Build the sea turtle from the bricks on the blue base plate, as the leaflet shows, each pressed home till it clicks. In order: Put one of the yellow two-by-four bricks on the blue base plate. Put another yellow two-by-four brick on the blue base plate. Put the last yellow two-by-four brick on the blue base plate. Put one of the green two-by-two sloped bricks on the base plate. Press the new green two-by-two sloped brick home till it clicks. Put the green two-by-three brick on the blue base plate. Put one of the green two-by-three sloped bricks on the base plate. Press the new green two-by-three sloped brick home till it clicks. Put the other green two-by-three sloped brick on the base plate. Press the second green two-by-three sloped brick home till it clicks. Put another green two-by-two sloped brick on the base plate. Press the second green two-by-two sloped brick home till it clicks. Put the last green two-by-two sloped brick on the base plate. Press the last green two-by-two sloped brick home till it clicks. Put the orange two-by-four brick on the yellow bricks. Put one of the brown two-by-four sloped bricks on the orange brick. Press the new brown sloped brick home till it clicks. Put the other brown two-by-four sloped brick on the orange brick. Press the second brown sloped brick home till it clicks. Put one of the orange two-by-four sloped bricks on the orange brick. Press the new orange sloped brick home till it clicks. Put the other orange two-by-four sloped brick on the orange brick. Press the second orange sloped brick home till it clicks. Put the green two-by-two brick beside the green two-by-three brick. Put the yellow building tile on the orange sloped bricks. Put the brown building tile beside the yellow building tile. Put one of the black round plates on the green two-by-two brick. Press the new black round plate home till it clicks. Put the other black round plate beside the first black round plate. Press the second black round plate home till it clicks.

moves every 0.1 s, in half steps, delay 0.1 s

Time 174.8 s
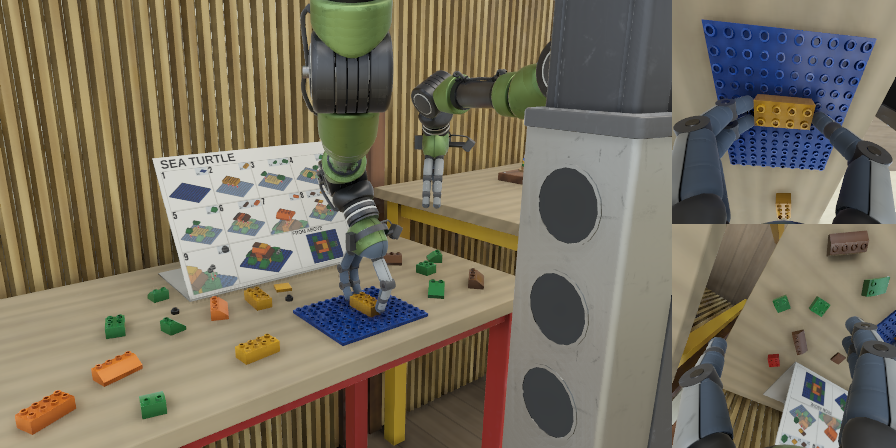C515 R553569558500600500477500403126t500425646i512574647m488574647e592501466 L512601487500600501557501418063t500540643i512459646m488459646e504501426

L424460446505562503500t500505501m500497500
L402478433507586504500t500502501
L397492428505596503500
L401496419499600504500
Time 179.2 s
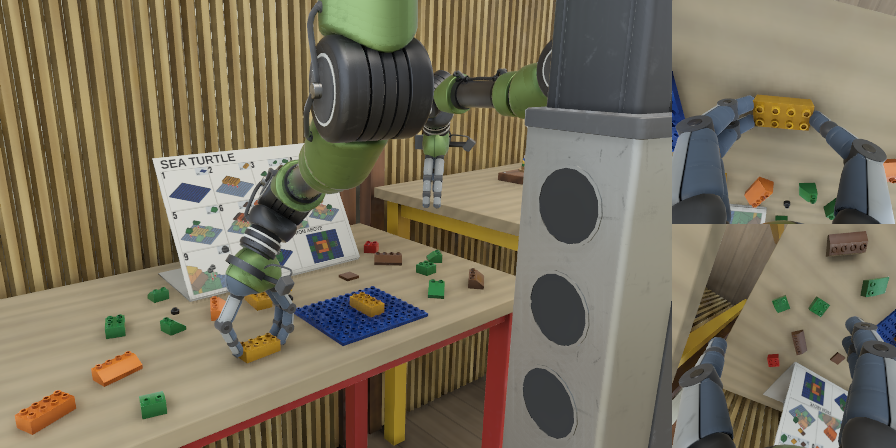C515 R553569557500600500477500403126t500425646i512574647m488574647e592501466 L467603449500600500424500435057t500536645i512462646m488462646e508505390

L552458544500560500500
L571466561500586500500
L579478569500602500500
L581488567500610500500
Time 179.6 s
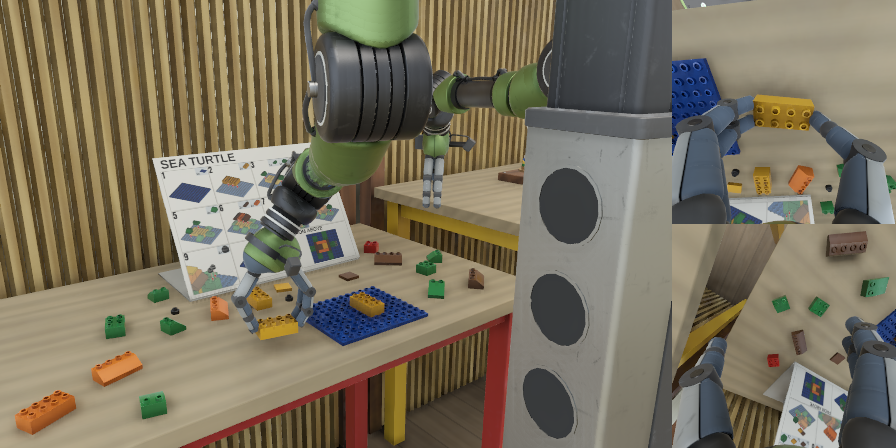C515 R553569557500600500477500403126t500425646i512574647m488574647e592501466 L475596456500600500407500464057t500536645i512462646m488462646e507504386

L581494567500614498500
L581494567500614498500
L581496569502614498500
L581496569502610498500
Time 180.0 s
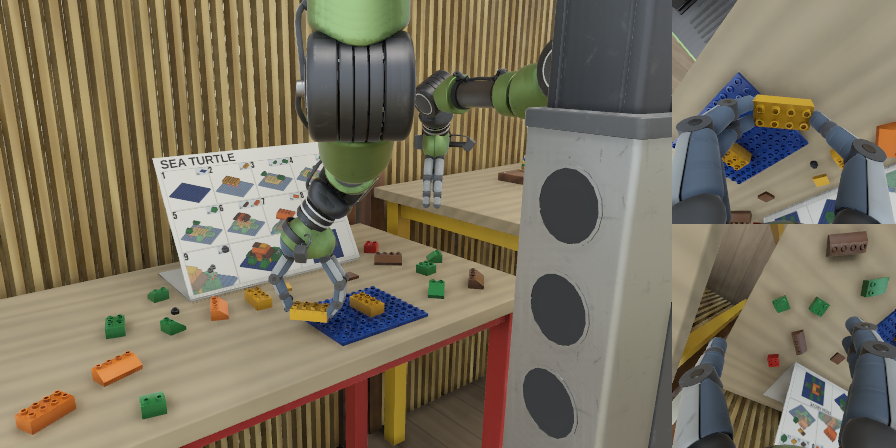C515 R553569557500600500477500403126t500425646i512574647m488574647e592501466 L488595467500600499404500526057t500536645i512462646m488462646e505504384

L581496569502602498500
L573496561502586498500
L559496550502564498500
L540498533502542498500
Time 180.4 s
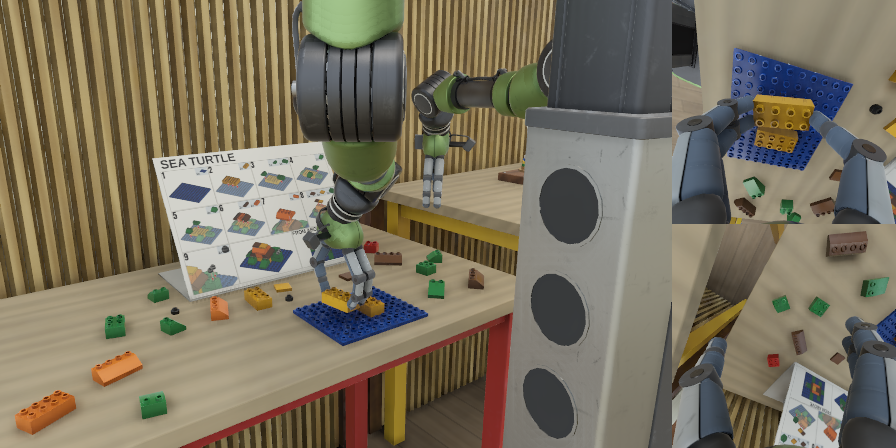C515 R553569557500600500477500403126t500425646i512574647m488574647e592501466 L501595478500600499432500573057t500536645i512462646m488462646e504504387

hold
L509498506
hold
hold
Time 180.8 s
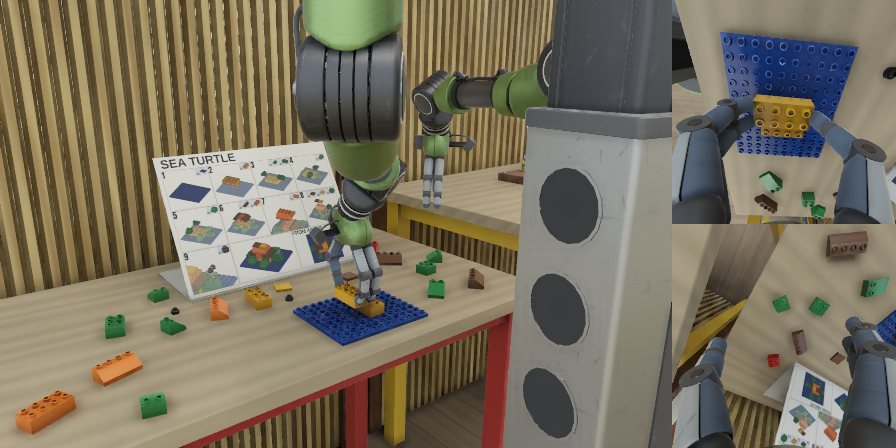C515 R554569557500600500477500403126t500425646i512574647m488574647e592501466 L505595482500600500443500582057t500536645i512462646m488462646e504505389

L500500498
hold
L500506502498500500500
L499514504
L501522504
L505526503
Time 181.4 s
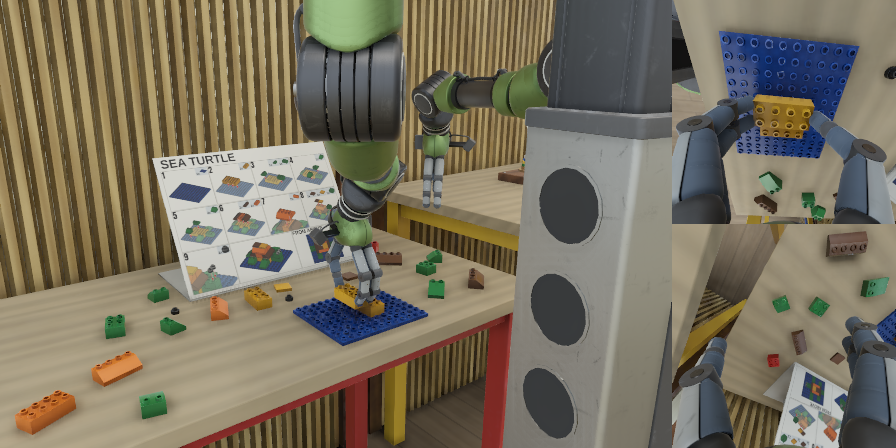C515 R554569557500600500477500403126t500425646i512574647m488574647e592501466 L505596482501600499443501582057t500536645i512462646m488462646e504505390

L505524503
L503520503
L502514500
L500510498
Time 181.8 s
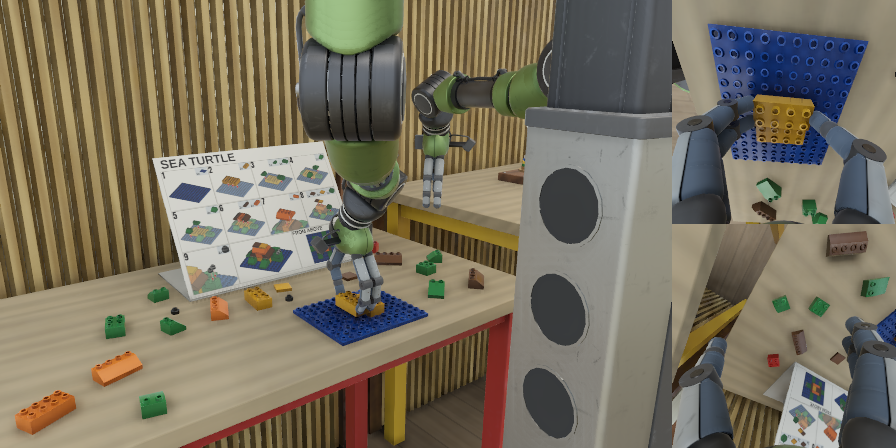C515 R553569557500600500477500403126t500425646i512574647m488574647e592501466 L505600483501600499443501582057t500536645i512462646m488462646e504505392

L500506498
hold
L500502498
hold
hold
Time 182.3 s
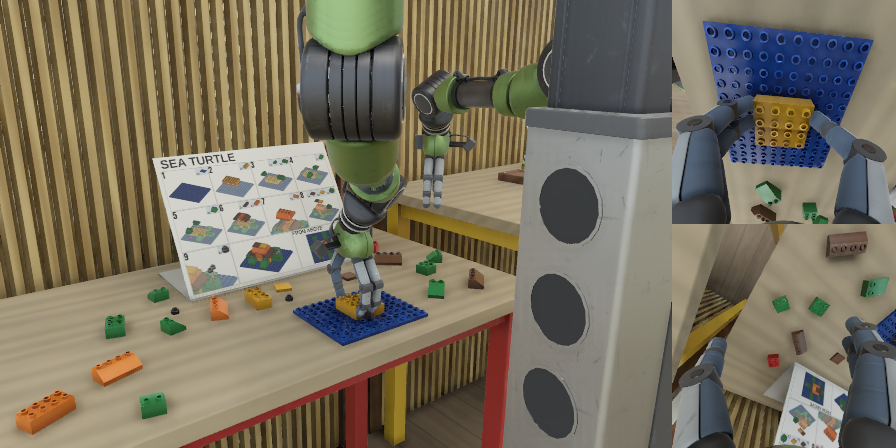C515 R554569557500600500477500403126t500425646i512574647m488574647e592501466 L505601483501600499442501582057t500536644i512462646m488462646e504505393

L501510496498500500500
L500518492
L500526490
L499532485498498500500
L499536485496498499500i500531492m500531492
